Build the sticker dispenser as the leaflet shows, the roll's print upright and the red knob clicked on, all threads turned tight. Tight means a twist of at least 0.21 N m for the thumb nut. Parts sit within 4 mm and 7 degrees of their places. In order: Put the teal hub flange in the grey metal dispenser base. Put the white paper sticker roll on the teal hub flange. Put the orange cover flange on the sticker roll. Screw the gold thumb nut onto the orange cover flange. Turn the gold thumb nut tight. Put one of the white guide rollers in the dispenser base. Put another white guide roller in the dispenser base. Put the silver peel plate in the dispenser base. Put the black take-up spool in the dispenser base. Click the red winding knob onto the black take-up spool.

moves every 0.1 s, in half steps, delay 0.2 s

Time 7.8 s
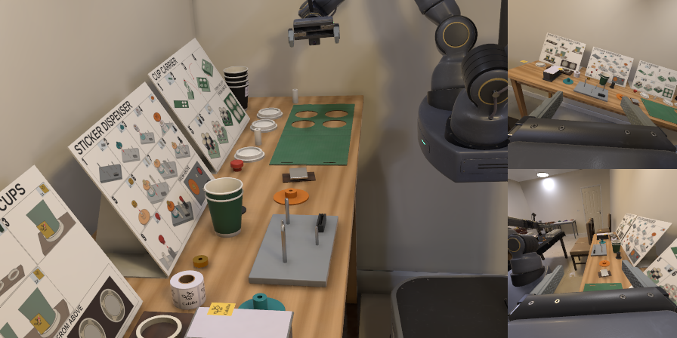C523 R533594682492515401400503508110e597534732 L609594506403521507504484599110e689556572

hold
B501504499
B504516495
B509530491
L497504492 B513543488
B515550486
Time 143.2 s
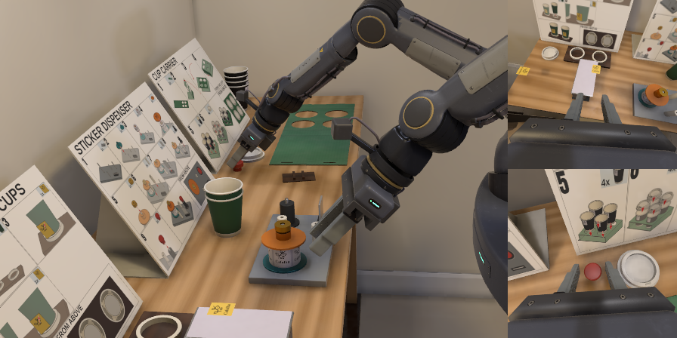C523 R475658632440577523535500594048e558564580 L512615448433574506510500600033e609522424

hold
R503498500500500500460
R501498499500500500460
R501498499500500500460
hold
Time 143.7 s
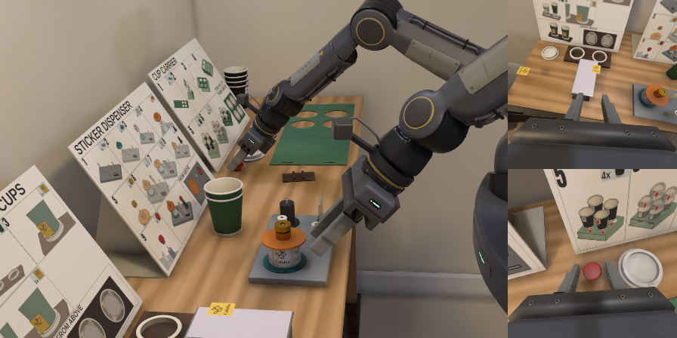C523 R475658632440577523535500594048e558564580 L512615448433574506510500600033e609522424

R503498500500500500465
hold
hold
hold
hold
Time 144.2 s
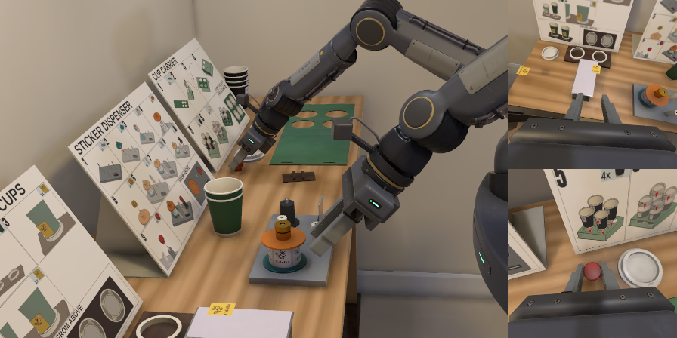C523 R475658632440577523535500594031e558564580 L512615448433574506510500600033e609522424

hold
R501476496
R507456487500498500500
R518452462500494500500
R529460436500492500500
R538468414500490500500
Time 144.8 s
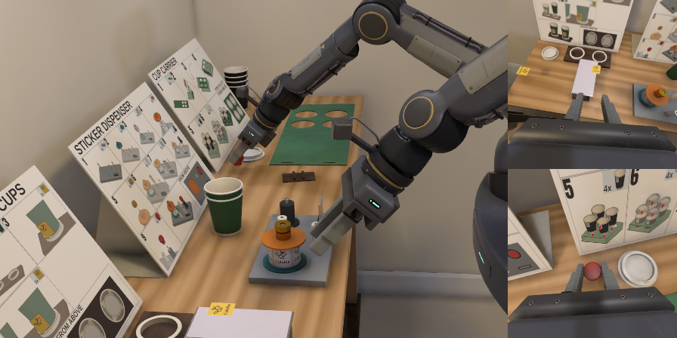C523 R477652628439577521533500594031e561558577 L512615448433574506510500600033e609522424

R542476406500488500500
R543478405500488500500
R543478405500488500500
R543478402499486499500
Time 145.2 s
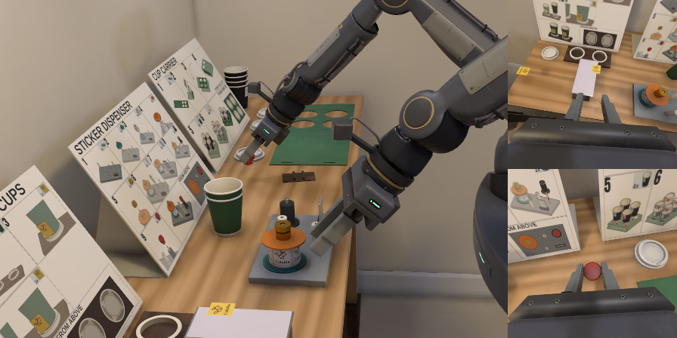C523 R485645608438576517525500597031e571544575 L512615448433574506510500600033e609522424

R545478404499486499500
R545478404500488500500
R545478404500488500500
R543478402500488500500
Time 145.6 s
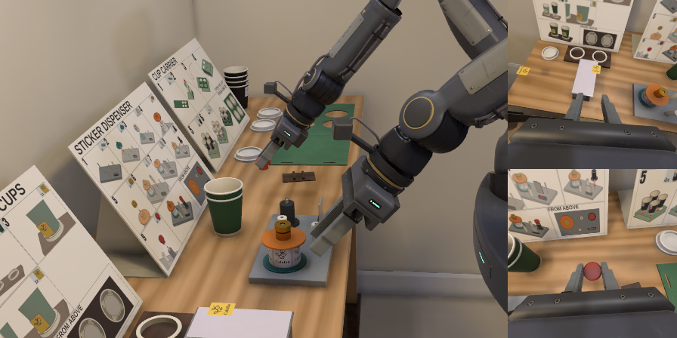C523 R495640586436576511516500599031e582535576 L512615448433574506510500600033e608522424

R543478402500488500500
R543478402499488499500
R543482405499488499500e524476465
R543490408500490500500e515484473
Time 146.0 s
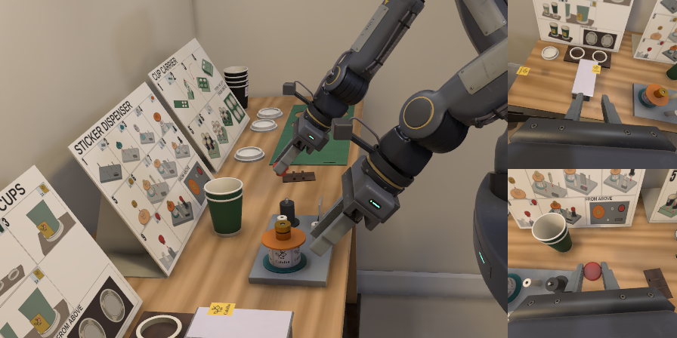C523 R505635562436577504505500600031e589529571 L512615448433574506510500600033e608522424

R539500418500492500500e504494484
R528508438e494502489
R518512462e489506494
R510508482e491504497
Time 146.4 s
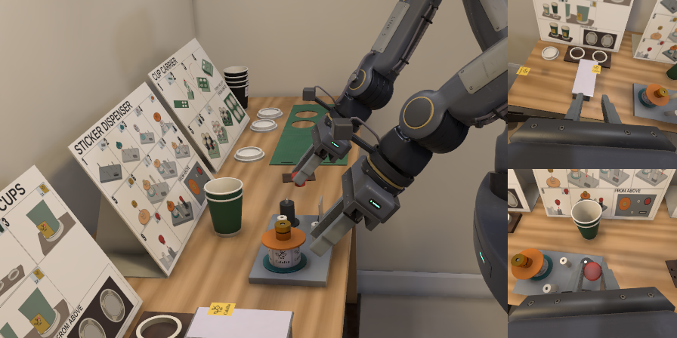C523 R512635547436577501501499600031e591527567 L512615448433574506510500600033e608522424

Re496502499
hold
hold
hold
hold
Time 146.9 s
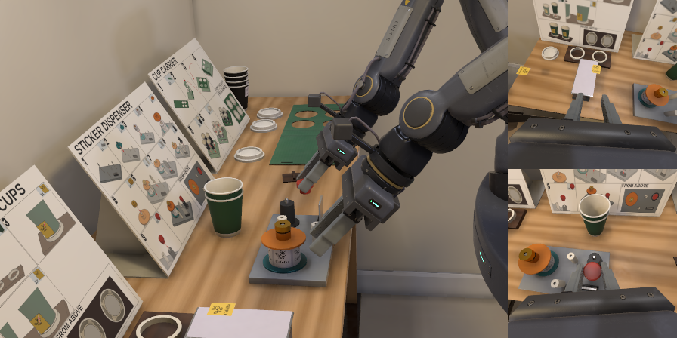C523 R513637545436577501501500600031e590528567 L512615448433574506510500600033e608522424

R501500501
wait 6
R483502503
R466504506
R459506504
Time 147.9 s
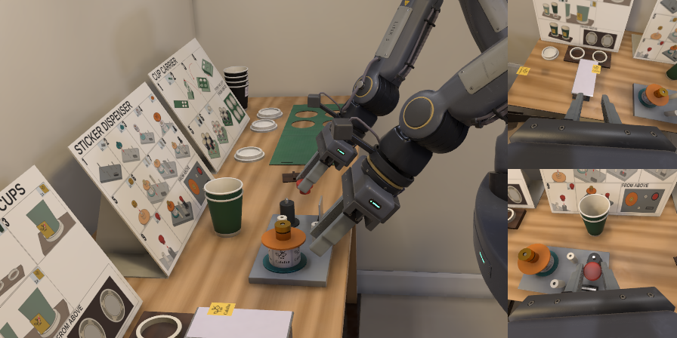C523 R511637545436577501501500600031e589528566 L512615448433574506510500600033e608522424

R463506503
R477506503
R492508503
R500508500
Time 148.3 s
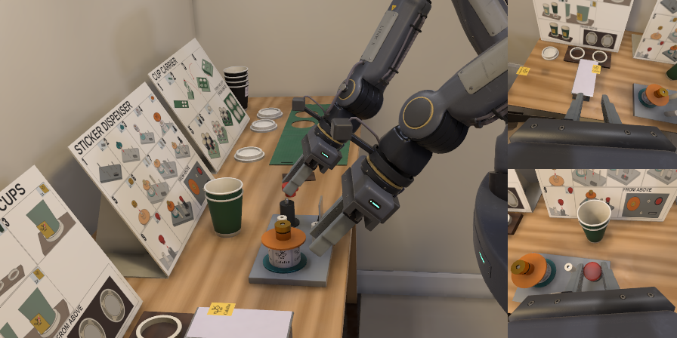C523 R504639546436577501501500600031e584531564 L512615448433574506510500600033e608522424

R501508501
hold
hold
R503500500
